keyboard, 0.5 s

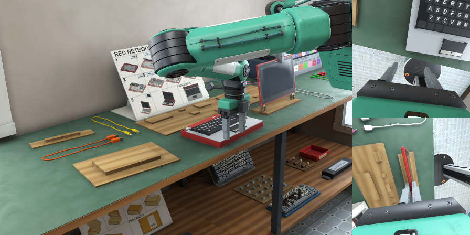R 424 388 1762, 11 99 -11, 68 -16 -71, 6. L 173 518 1292, 1 100 -1, 69 0 72, 74. Base. Camera 582, -1 34 94, 100 3 0

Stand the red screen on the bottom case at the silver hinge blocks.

R> a38 r47 s25 x6
